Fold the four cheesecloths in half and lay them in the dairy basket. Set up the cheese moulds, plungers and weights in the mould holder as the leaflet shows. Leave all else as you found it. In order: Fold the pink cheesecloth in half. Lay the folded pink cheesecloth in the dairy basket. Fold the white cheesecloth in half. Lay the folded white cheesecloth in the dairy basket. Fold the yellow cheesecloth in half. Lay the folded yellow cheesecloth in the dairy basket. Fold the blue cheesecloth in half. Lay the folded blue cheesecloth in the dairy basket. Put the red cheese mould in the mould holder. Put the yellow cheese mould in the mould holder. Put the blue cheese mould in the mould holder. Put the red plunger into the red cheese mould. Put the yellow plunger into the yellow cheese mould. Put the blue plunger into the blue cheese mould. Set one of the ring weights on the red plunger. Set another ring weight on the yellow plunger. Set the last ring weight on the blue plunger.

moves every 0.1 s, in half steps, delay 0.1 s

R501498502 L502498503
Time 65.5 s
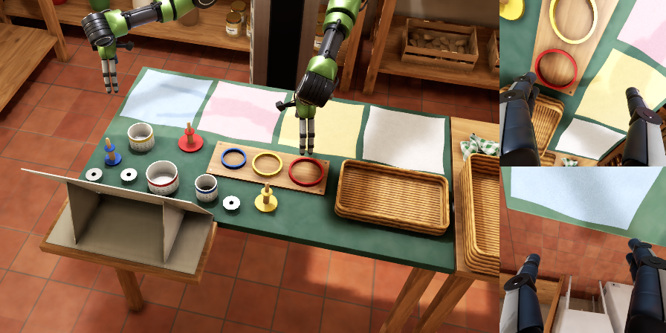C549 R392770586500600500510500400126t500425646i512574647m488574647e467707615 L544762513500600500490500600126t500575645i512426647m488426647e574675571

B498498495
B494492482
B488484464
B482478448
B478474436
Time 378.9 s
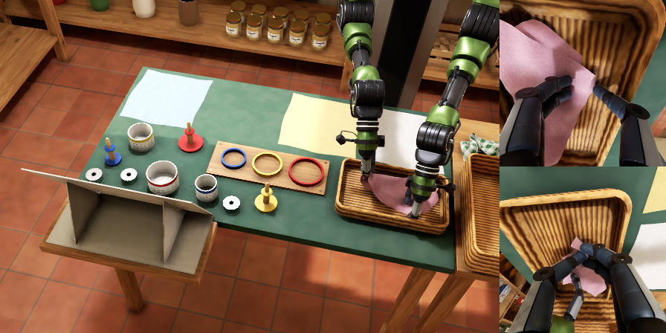C549 R590775486518598490523506597000t500497645i512505646m488505645e588719596 L620787463501600504477504403030t500524645i512476647m488477647e661692546

hold
hold
Lm500499500
hold
Lt500503500m500499499
hold
hold
Lt500503501m500500501
hold
Lt500503501
hold
hold
hold
Lt500504501
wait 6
Lm500501499
hold
hold
hold
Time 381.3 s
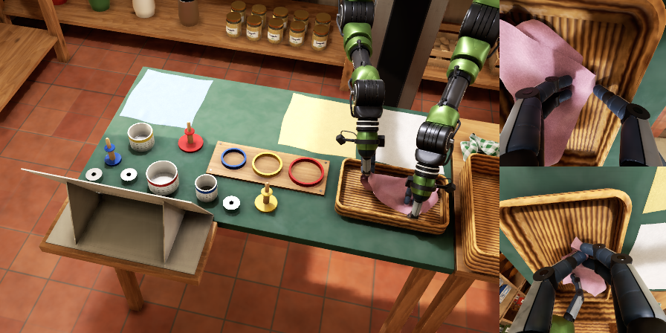C549 R590775486518598490523506597000t500497645i512505646m488505645e588719596 L620787463501600504477504403030t500524645i512477647m488477646e661692546

Li500499500m500499501
Lt500505502
hold
hold
hold
Lt500504501i500501500
hold
Lt500504500
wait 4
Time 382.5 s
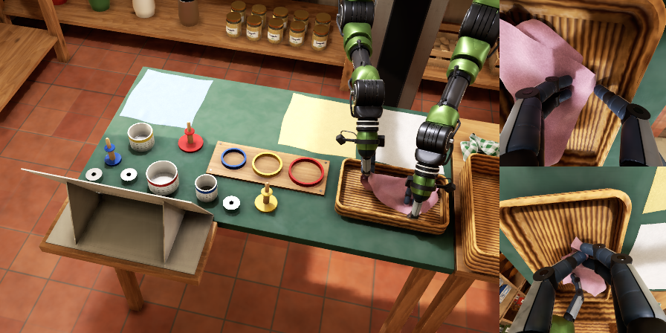C549 R590775486518598490523506597000t500497645i512505646m488505645e587719596 L620787463501600504477504403032t500525646i512477647m488477647e661692546

hold
Lt500503501
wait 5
Lt500503500
hold
Lt500502500
Lt500502501m500499500
hold
L504500505504500499500t500496500i500505500m500505500
L503500508506500498500t500495500
L506500511510500497500t500495500i500505500m500505500
L506500515t500495500i500505500m500505500e491474482
L509502518t500495500i500505500m500505500e503502500
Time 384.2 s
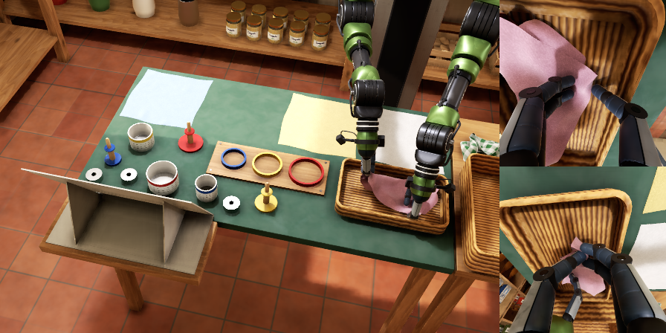C549 R590775486518598490523506597000t500497645i512505646m488505645e587719596 L619787462501600506477506403023t500521645i512481647m488481647e660688543

L507502520t500495500i500505500m500505500e511536522
L508502521t500495500i500505500m500505500e515542526
L507502520500500500500t500496500i500505500m500505500e512538526
L507502520t500496500i500505500m500505500e512530523
L506502518t500496500i500505500m500505500
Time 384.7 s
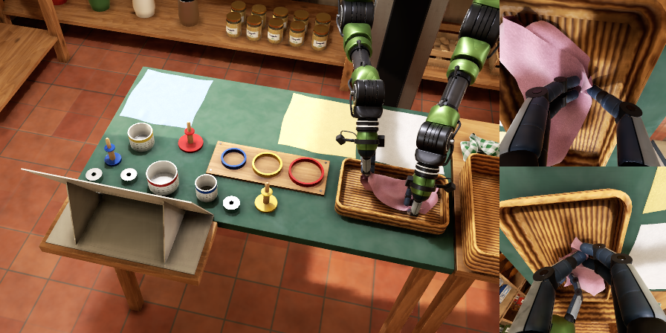C549 R590775486518598490523506597000t500497645i512505646m488505645e587719596 L620787464502600508477508403009t500514645i512488647m488488647e661693546

L505500516500500500500t500496500i500505500m500505500
L506500515498500501500t500496500i500505500m500505500
L506502515t500495500i500505500m500505500
Lt500499500i500506500m500506500
L504504509499500498500m500507499
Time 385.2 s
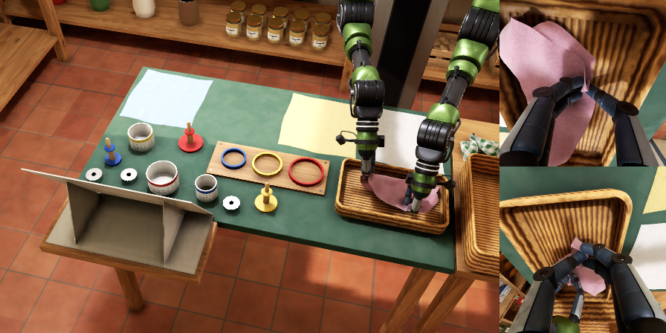C549 R590775486518598490523506597000t500497645i512505646m488505645e587719596 L620787466501600506477507403001t500512646i512494647m488493647e663698550

L503504508499500498500t500486493i500510495m500510495
Lt500473485i500518489m500519489
Lt500463476i500526483m500526483
Lt500464477m500526484
hold
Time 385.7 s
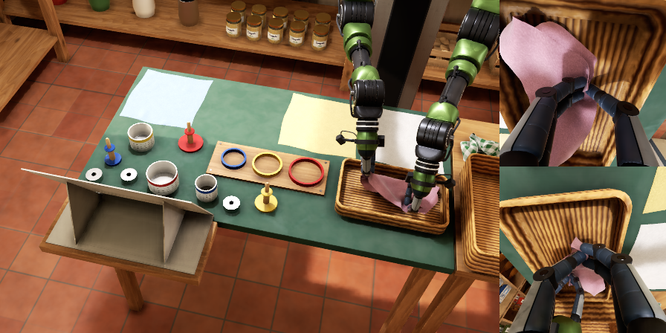C549 R590775486518598490523506597000t500497645i512505646m488505645e587719596 L621787466501600505477505403000t500512646i512498646m488496647e664699551

hold
Lt500471480i500524485m500519488
hold
hold
Lt500471481
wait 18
R501498502 L504498505
R500496500 L505492506498500501500
R499492496500500503500 L506482508
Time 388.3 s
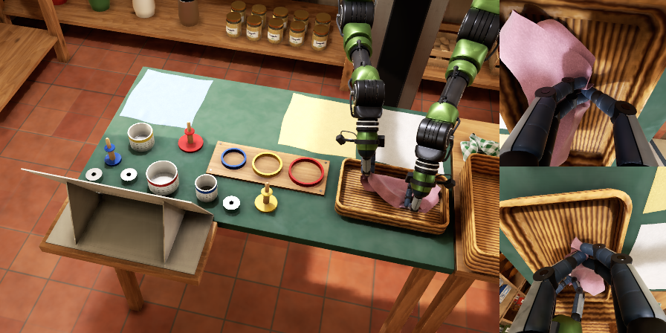C549 R590775486518598490523506597000t500497645i512505646m488505645e587719596 L621787466501600506477506403000t500506644i512498646m488504643e664700552

R497486492501500504500 L508472507496500501500
R497482490499502506500 L508462507496500501500
R496478488500502507500 L509458508494500502500
R496476488 L509454508494500502500
R496472488500500507500 L510448507494500502500
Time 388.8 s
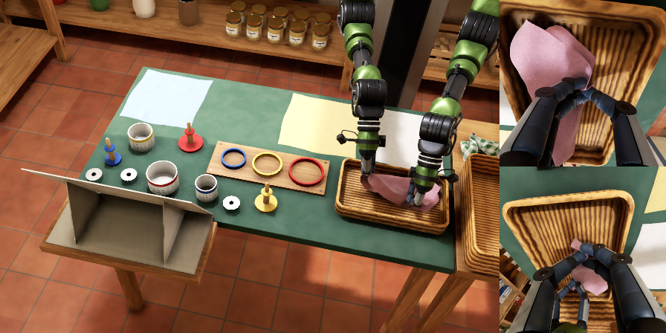C549 R590773485516598490523506597000t500497645i512505646m488505645e588718594 L622783467501600503477503403000t500506644i512498646m488504643e667705556

R495468486500500507500 L509446506493500500500
R496464485499500508500 L511442504493500500500
R496460485499500508500 L510438503493500500500
R498458487499500508500 L510434503493500500500
R498452487498502507500 L508430501491500502500
